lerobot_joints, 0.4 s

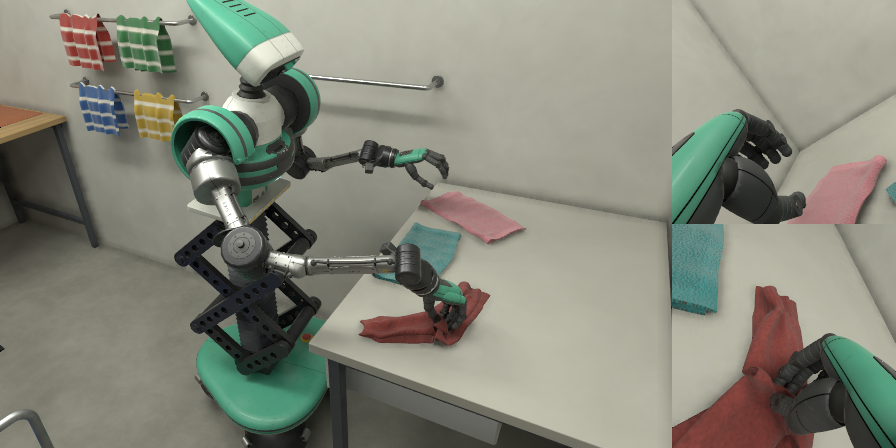R joints 58 40 -42 68 77 -66 -40, 625 -251 216, -1 -1 -100, 65 76 -1, 1, tips 17 43 122, 22 60 126, 5 58 125, -12 54 122, -27 55 109. L joints -9 25 -4 136 -17 -37 38, 509 227 331, 74 2 -67, -67 -2 -74, 40, tips 15 -19 124, 21 -74 125, 4 -75 125, -13 -75 121, -28 -77 109. Torso joints 227. Base. Camera 764 -1138 976, -34 80 -50, 93 37 -4
{"right_j1.pos": 57.5, "right_j2.pos": 39.9, "right_j3.pos": -41.7, "right_j4.pos": 68.4, "right_j5.pos": 77.3, "right_j6.pos": -65.7, "right_j7.pos": -40.0, "right_grip.pos": 1, "right_thumb_x.pos": 16.9, "right_thumb_y.pos": 42.8, "right_thumb_z.pos": 122.4, "right_index_x.pos": 21.9, "right_index_y.pos": 60.0, "right_index_z.pos": 125.5, "right_middle_x.pos": 4.9, "right_middle_y.pos": 57.7, "right_middle_z.pos": 124.7, "right_ring_x.pos": -12.1, "right_ring_y.pos": 53.5, "right_ring_z.pos": 122.2, "right_little_x.pos": -27.4, "right_little_y.pos": 55.2, "right_little_z.pos": 109.2, "left_j1.pos": -8.6, "left_j2.pos": 25.0, "left_j3.pos": -3.8, "left_j4.pos": 136.2, "left_j5.pos": -16.6, "left_j6.pos": -37.4, "left_j7.pos": 37.8, "left_grip.pos": 42, "left_thumb_x.pos": 15.0, "left_thumb_y.pos": -19.1, "left_thumb_z.pos": 124.3, "left_index_x.pos": 21.4, "left_index_y.pos": -73.9, "left_index_z.pos": 125.3, "left_middle_x.pos": 3.9, "left_middle_y.pos": -74.5, "left_middle_z.pos": 125.3, "left_ring_x.pos": -12.6, "left_ring_y.pos": -74.7, "left_ring_z.pos": 121.2, "left_little_x.pos": -27.6, "left_little_y.pos": -76.9, "left_little_z.pos": 109.3, "t1.pos": 226.9, "forward.pos": 0.0, "left.pos": 0.0, "turn_left.pos": 0.0}

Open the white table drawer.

{"right_j1.pos": 58.8, "right_j2.pos": 40.9, "right_j3.pos": -41.1, "right_j4.pos": 70.6, "right_j5.pos": 77.3, "right_j6.pos": -68.0, "right_j7.pos": -37.9, "right_grip.pos": 0, "right_thumb_x.pos": 21.5, "right_thumb_y.pos": 79.6, "right_thumb_z.pos": 99.2, "right_index_x.pos": 19.5, "right_index_y.pos": 34.9, "right_index_z.pos": 114.2, "right_middle_x.pos": 4.9, "right_middle_y.pos": 46.4, "right_middle_z.pos": 119.2, "right_ring_x.pos": -12.0, "right_ring_y.pos": 53.6, "right_ring_z.pos": 122.0, "right_little_x.pos": -27.4, "right_little_y.pos": 54.2, "right_little_z.pos": 109.2, "left_j1.pos": -8.6, "left_j2.pos": 25.0, "left_j3.pos": -3.8, "left_j4.pos": 136.2, "left_j5.pos": -16.7, "left_j6.pos": -37.4, "left_j7.pos": 37.8, "left_grip.pos": 42, "left_thumb_x.pos": 14.9, "left_thumb_y.pos": -19.3, "left_thumb_z.pos": 124.1, "left_index_x.pos": 21.3, "left_index_y.pos": -73.1, "left_index_z.pos": 125.3, "left_middle_x.pos": 3.9, "left_middle_y.pos": -74.6, "left_middle_z.pos": 125.3, "left_ring_x.pos": -12.6, "left_ring_y.pos": -73.9, "left_ring_z.pos": 121.2, "left_little_x.pos": -28.0, "left_little_y.pos": -76.4, "left_little_z.pos": 109.3, "t1.pos": 227.0, "forward.pos": 0.1, "left.pos": 0.0, "turn_left.pos": 0.0}
